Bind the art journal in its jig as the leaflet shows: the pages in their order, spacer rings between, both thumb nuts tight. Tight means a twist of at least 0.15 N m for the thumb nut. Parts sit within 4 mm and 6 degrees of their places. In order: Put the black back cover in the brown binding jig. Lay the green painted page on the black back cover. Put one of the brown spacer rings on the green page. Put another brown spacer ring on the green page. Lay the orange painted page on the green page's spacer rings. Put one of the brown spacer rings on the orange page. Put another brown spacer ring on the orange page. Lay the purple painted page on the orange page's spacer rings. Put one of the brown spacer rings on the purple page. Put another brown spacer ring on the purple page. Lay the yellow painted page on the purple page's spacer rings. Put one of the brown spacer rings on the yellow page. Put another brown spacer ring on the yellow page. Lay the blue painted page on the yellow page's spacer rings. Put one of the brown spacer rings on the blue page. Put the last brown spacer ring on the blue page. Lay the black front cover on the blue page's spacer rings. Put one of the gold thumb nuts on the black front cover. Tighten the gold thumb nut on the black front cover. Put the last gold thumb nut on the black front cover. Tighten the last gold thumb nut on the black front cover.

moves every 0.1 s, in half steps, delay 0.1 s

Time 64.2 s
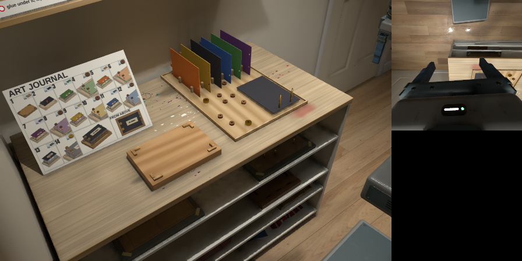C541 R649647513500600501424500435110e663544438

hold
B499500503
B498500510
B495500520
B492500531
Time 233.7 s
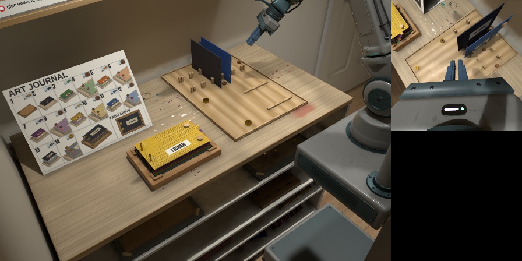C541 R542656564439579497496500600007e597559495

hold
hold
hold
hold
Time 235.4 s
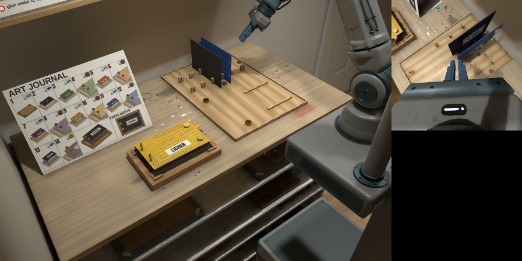C541 R535656572439579497496500600007e590559504

hold
hold
R499506504 B500500500
R497516513
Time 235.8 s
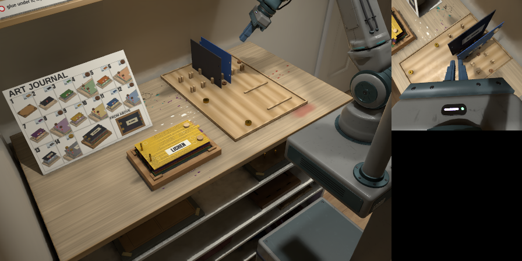C541 R536656572439579497496500600007e591559504

R492534526
R486552540
R479568552
R472580559500500500520
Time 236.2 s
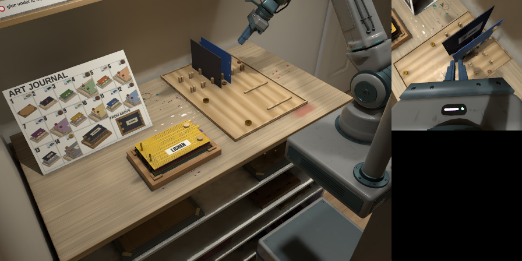C541 R534662577439579497496500600007e587564510

R468586560
R462586560
R455582555
R449580548
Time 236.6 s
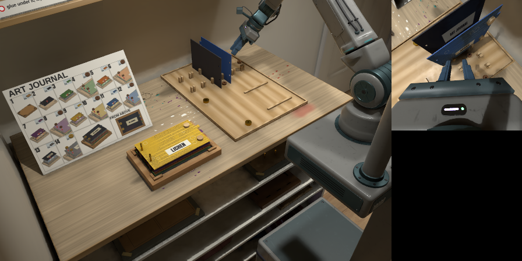C541 R527680590439579497495501600027e581580525

R449572538
R458560530
R469538519
R482520510
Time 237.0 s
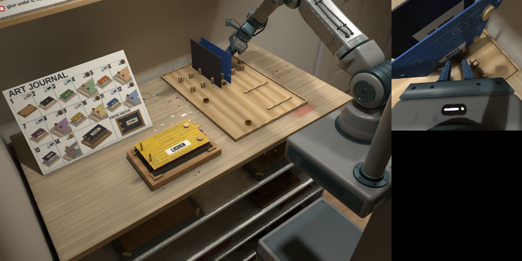C541 R517695599439579496495501600027e575597533

R493508504
hold
hold
R500498500
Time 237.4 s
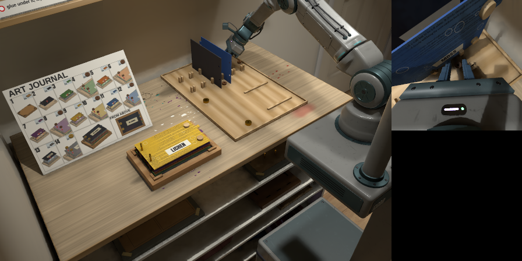C541 R515698600439579497496500600027e574600534

hold
hold
R494516501
R490532502
R492536502
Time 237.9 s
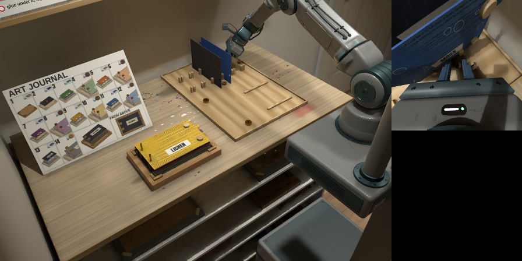C541 R514700600439579497496500600027e573601535

R498524500
R500510502
hold
hold
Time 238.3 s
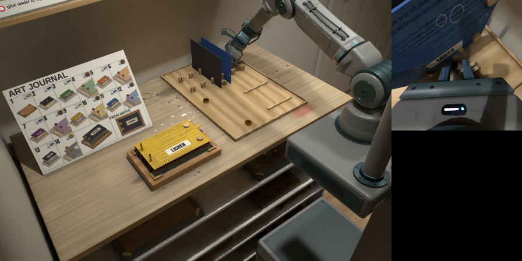C541 R514705601439579497496500600027e573605536

R500500500500500500473
hold
hold
hold
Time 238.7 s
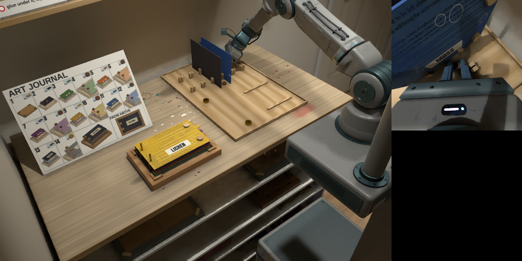C541 R513705601439579497496500600018e573605536

hold
hold
R502486500
R503470497
R512450489500498500500e502460481
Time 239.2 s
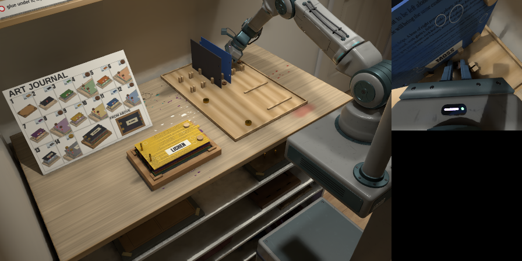C541 R514704601439579497496500600018e573605536

R523440476500496500500
R547452455500492500500
R570474435500488500500
R574486420500488500500
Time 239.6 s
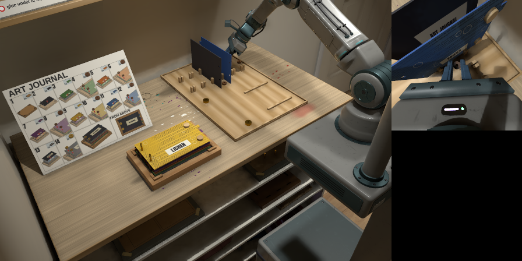C541 R519693595439579496493500600018e575593531

R566486409498488498500
R546486402498488498500
R520486395498486500500e509448457
R489488394498486500500
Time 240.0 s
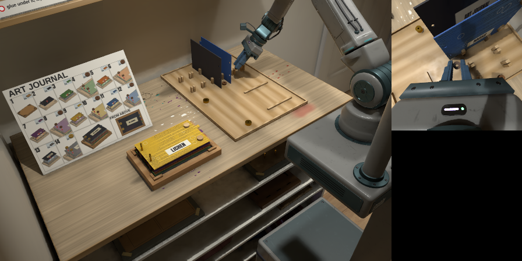C541 R532691580439579491486500599018e583579525

R462488396498486500500
R445490402498486502500
R436490406498484502500
R429492409498484502500
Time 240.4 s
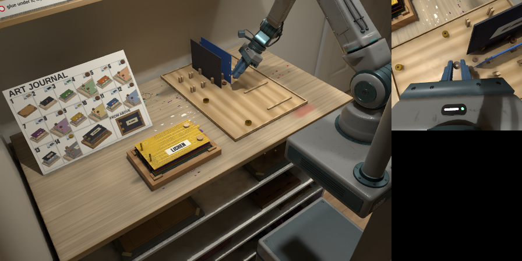C541 R526688555440578484475500597018e581571516

R425492412499484504500
R427492414499484504500
R427492414499486504500
R426492414500486502500
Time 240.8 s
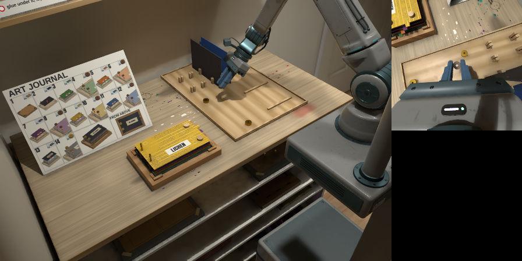C541 R511686536440577476464500593018e576570509

R426492414500488502500
R428492416498488502500
R427490414499490504500e467504464
R427492414498490502500
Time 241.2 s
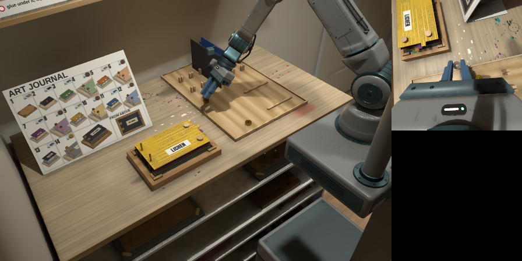C541 R495685518442576471455500589018e570569503

R427492412498492502500
R428492416498492502500
R430492415498492502500
R427492414498490502500
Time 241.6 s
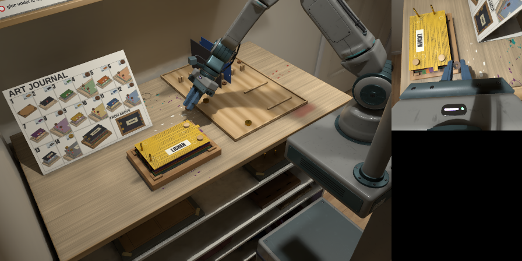C541 R481683502442574467450500587018e563571495

R427494414498490502500
R427494414498490502500
R427494414498490502500
R430494415498488502500
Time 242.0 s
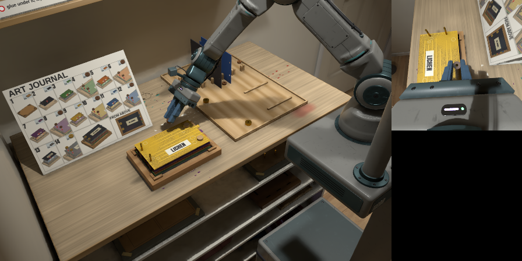C541 R464682481444573461443500582018e555575488

R433494419499488504500
R449496438499490504500
R466498458498494502500
R483496481
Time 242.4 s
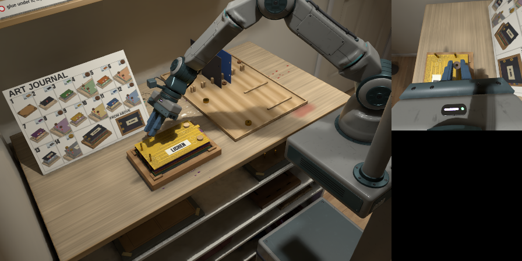C541 R450681464446572456436500577018e547581481

hold
hold
hold
hold
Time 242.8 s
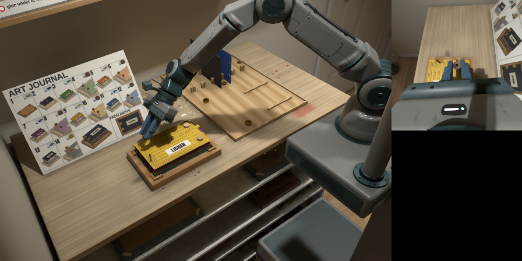C541 R448680462446571455435500576018e546582479

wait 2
R495502497
R490502492
R484506485
R482506484
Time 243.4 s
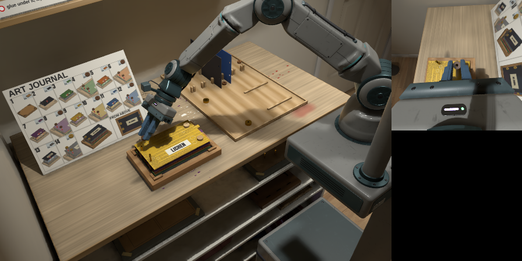C541 R447681461447571455436500576018e546583479

R487510489
R493514495
R498514500e493508495
R500514502
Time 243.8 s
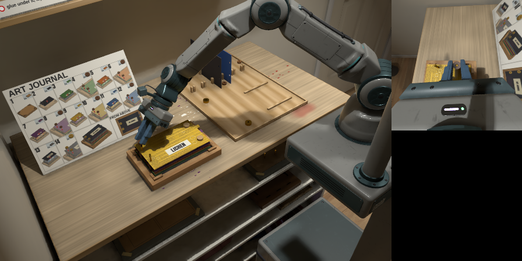C541 R444683459446571455436500576018e543586478

R502516500
R502518500
R500514502
R500508502
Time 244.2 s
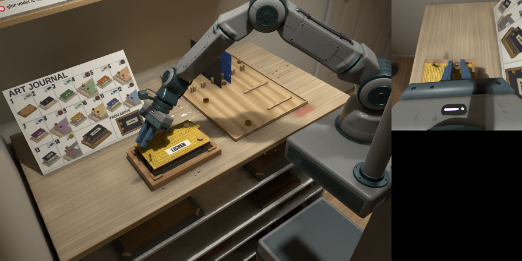C541 R444687459446571455435500576018e542587478

R500504500
hold
R500502498
hold
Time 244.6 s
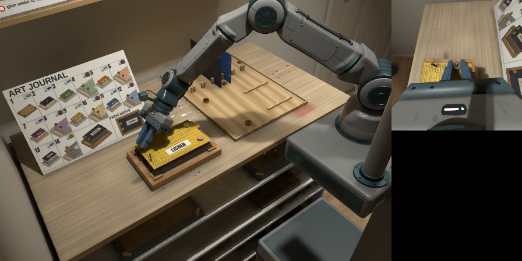C541 R444688459446571455436500576018e542588478

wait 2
R500510500
R500518500500500500515
R500516500500500500512
hold
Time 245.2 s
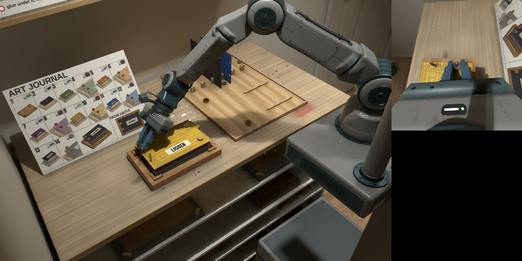C541 R444690459447571455435500576026e541590478

hold
hold
hold
R500490502
R500480502
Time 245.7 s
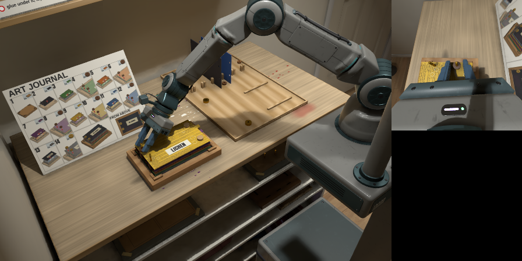C541 R444690459446571455436500576030e541590479

R503462505
R509446512
R519440531502500500500
R532446550502502498500
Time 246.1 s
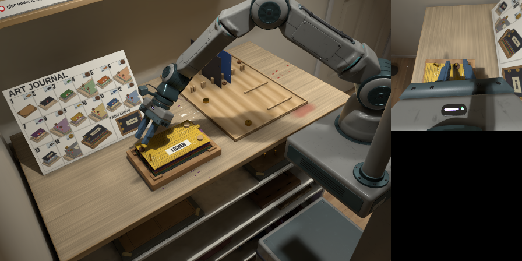C541 R445681460446571455435500576030e544585478

R543462572501502496500
R550476587501502496497
R556484594503502495500
R558484596
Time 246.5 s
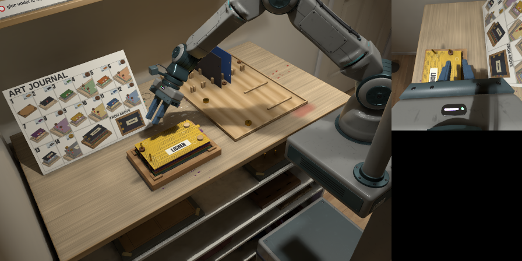C541 R455674476447573457437500578027e551577482

R558484596503502497500
R557486598503502495500
R556486596503502495500
R558486596e524490525
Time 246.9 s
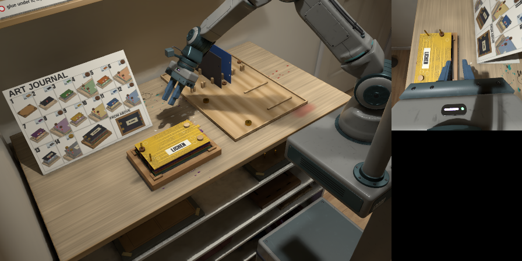C541 R467671497449576460438500579027e558572489

R558486596501502496500e522492526
R556486596503502495500e523494528
R556486596503502495500
R556486596503502495500
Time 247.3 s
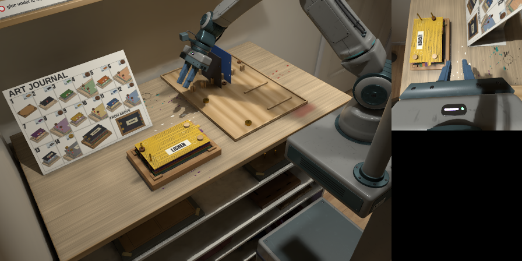C541 R479668517450578462439500579027e563570495

R556486596
R556486596503502497500
R558486596503502495500
R558484596503502495500
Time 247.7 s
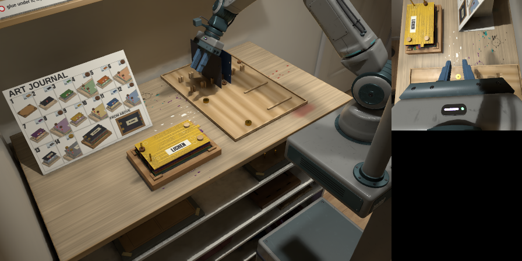C541 R491665538452580464441500580027e568571502

R556486596502504498500
R556486596502504498500
R558488596503502495500
R558492596503502495500
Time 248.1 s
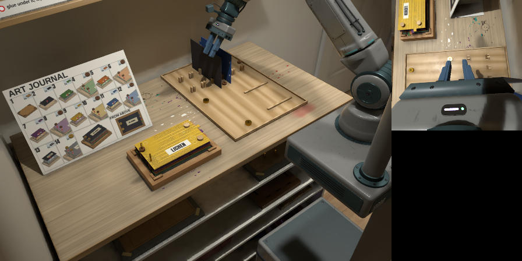C541 R504662558453582466442500582027e572573510

R557498598503502497500
R556506596503502497500
R553518591503502497500
R552532585502502498500
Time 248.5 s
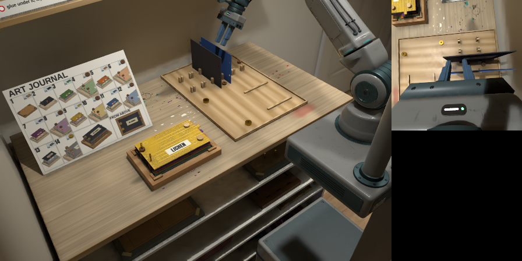C541 R516662579455584469443500582027e575580521

R548552579502502498500e506562554
R543568574502502498500
R540578567503502497500
R539582565503504497500
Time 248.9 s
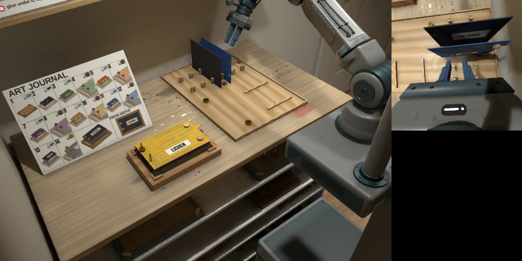C541 R526673595456585470444500583027e577593533

R539582565
R537580564502502498500
R533572556
R529560547502502498500
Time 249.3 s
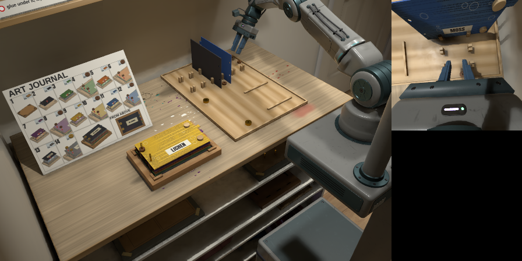C541 R533689607457586472445500584027e581611544

R519540531
R510522518502500500500
R504508507
hold
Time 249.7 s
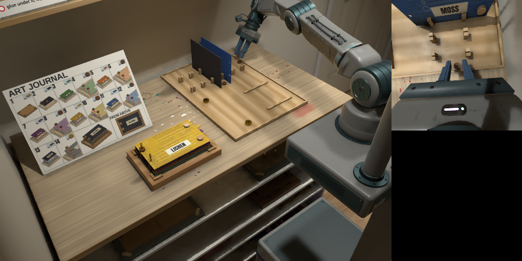C541 R537698615458587473446500584027e585626549

hold
hold
hold
R500506500
R500514500
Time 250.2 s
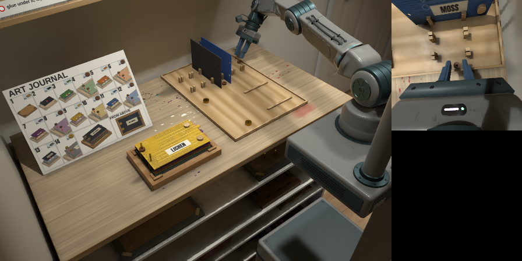C541 R538698615458587473446500584027e585626549

R500526500
R500532498
R502528498
R500516498
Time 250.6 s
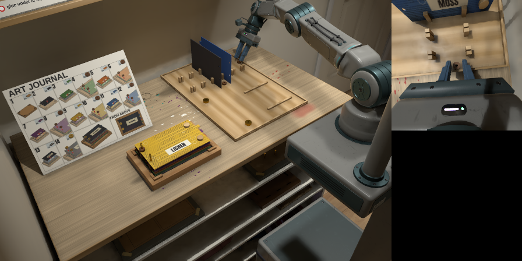C541 R538703615458587473446500584027e585629549

R500506500
hold
R500500500500500500473
hold
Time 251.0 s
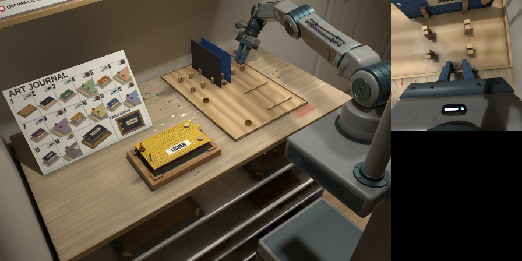C541 R538705615458587473446500584027e585630549

hold
hold
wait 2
R500496500
R500486498
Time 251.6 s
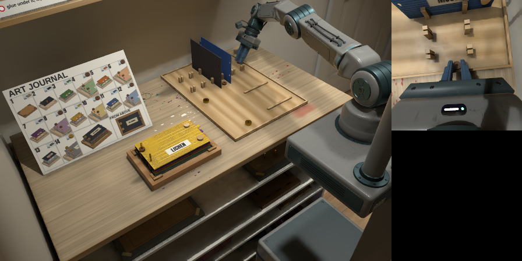C541 R538705615458587473446500584018e586630549

R496466493
R493446485
R485430471
R475420454
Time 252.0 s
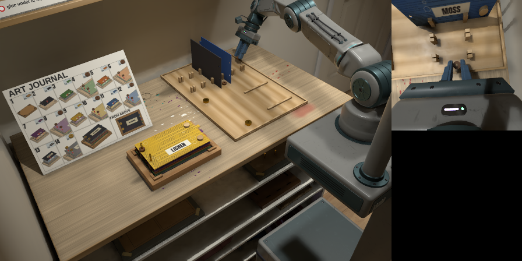C541 R537697612458587473446500584018e584623548

R468416440500498500500
R467416434500496500500e472404447
R466418432498496500500
R466420432498496500500
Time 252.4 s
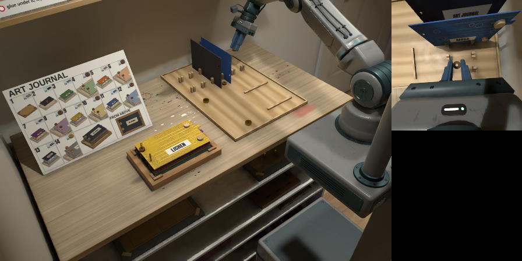C541 R531682602458587473445499584018e579601538

R464424430498494500500
R463430426500494500500
R457446419498494500500
R456462412498492500500
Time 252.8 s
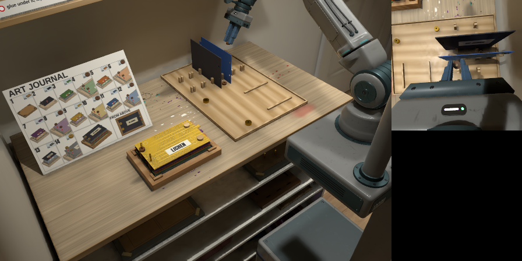C541 R523666587458586471442499582018e576585526

R452478406498492500500
R450490403498492500500
R449498401498490500500
R449504401498490500500
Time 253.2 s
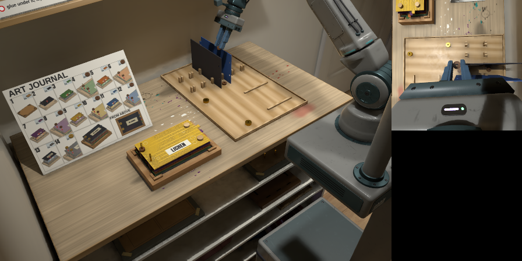C541 R512660564460586467437500578018e574575514

R451510400498490500500
R451514400498488500500
R452516402498488500500e478490458
R452518402498488502500
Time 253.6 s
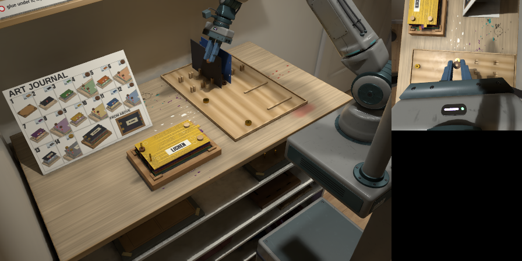C541 R502662545462585464432501573018e571570505

R449518401498488502500
R450518403498488500500
R452518402498488500500
R451518400498488502500
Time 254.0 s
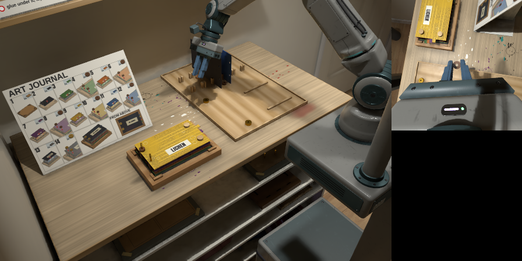C541 R490667522465584459425501566018e566570497

R451518400498486502500
R451518400498486502500
R452518402498486502500
R452518402498486502500
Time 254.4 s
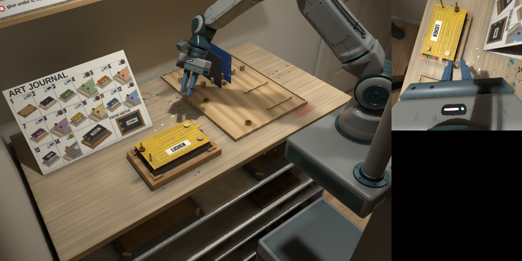C541 R480671501468583455419501558018e561571491

R452518402496486501500
R451520400496486501500
R452520402498486502500
R452518402498484502500e463530461
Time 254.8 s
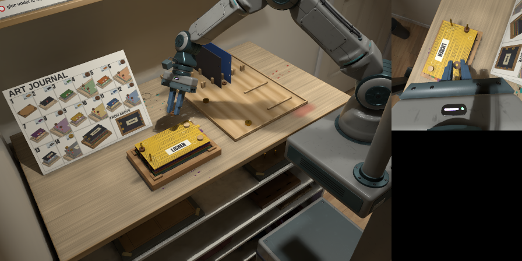C541 R469675480473582450413501549018e554575484

R452518402498484502500e460534460
R452518404497484503500e463536463
R459516417497486503500
R466514432498490502500
